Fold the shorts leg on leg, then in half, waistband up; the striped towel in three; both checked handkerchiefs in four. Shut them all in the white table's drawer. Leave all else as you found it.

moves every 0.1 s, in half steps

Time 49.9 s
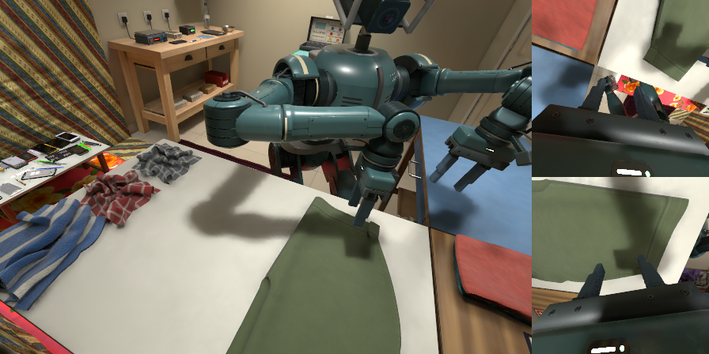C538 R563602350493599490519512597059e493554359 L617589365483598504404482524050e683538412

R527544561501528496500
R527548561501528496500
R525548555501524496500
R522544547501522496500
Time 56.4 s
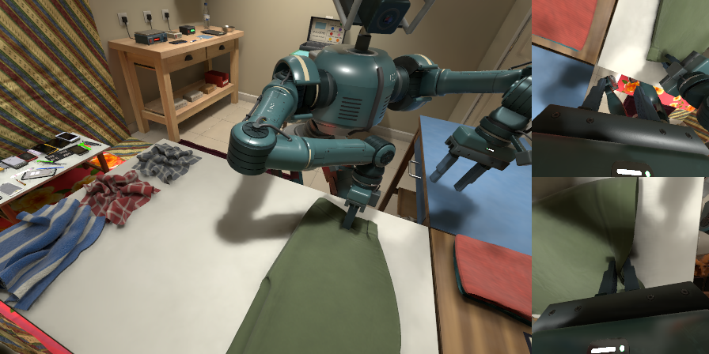C538 R569627364490598481548521585012e503565355 L617589365483598504404482524050e683538412

R497504499502500499500
R497502499
R500494500500500500506
R500486500
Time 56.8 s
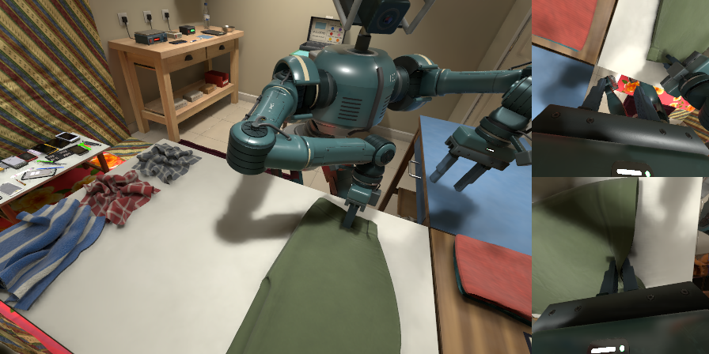C538 R569626364490598481548521585009e503564355 L617589365483598504404482524050e683538412

R503476501500500500506
R503468503502500499506
R504460505500500500506
R504454505
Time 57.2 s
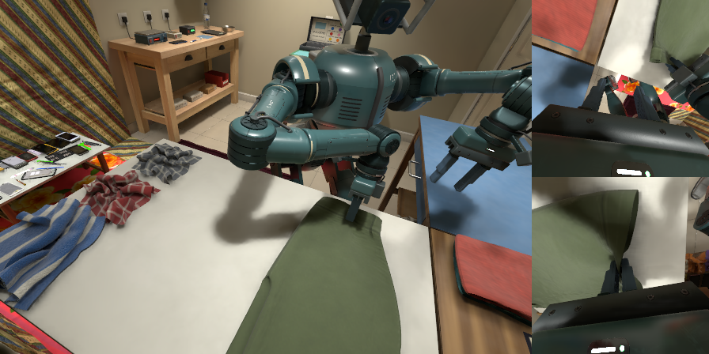C538 R570621364490598482548521585007e503561355 L617589365483598504404482524050e683538412

R504450507499500503506
R504448507497500503500
R507448508
R508448510498500501500
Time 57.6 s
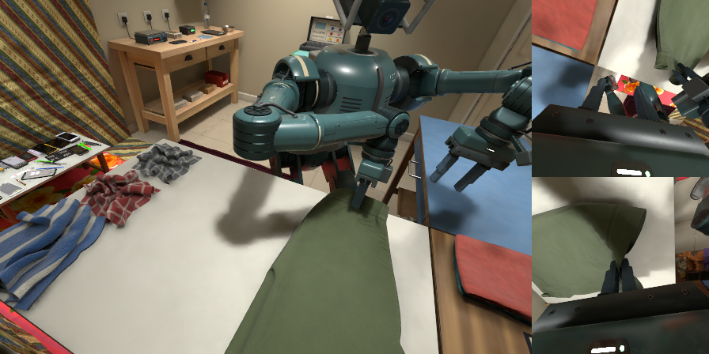C538 R571609366489597480548523585007e505556354 L617589365483598504404482524050e683538412

R505446509497500503500e515462499
R505448509e516452503
R507448508497500503500e513442506
R506450511e511448509
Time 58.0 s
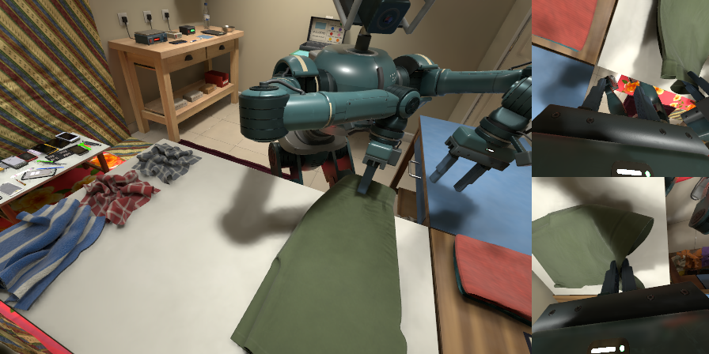C538 R572598368487597478547526584007e508546355 L617589365483598504404482524050e683538412

R505448509496500501500e510446511
R505448509e507444515
R506448506e505452515
R504448507e499454517
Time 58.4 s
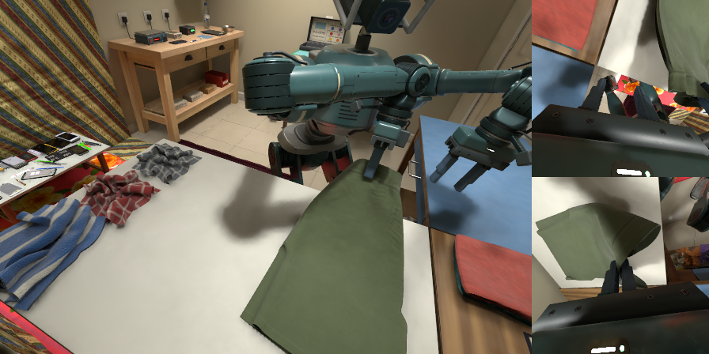C538 R573587369487596477547527584007e510536357 L617589365483598504404482524050e683538412

R504446507502500499500e496452520
R504446507504500499500e496460518
R504448505504500499500e496472514
R504448505504500499500e495468516
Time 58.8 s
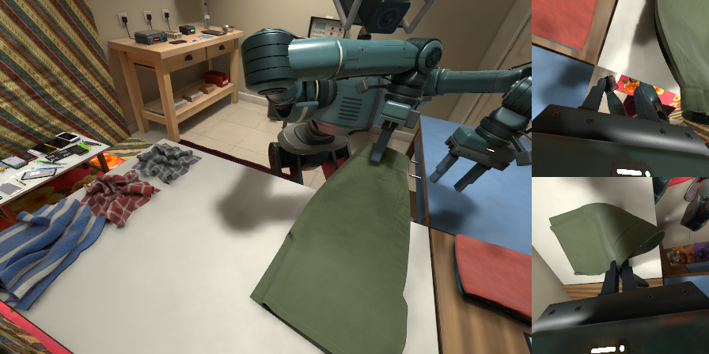C538 R574576371488597479547524585007e509528361 L617589365483598504404482524050e683538412

R504450505504500499500e495462523
R504454505504500499500e496468520
R503460503e498480513
R503464501501500497500e499486509
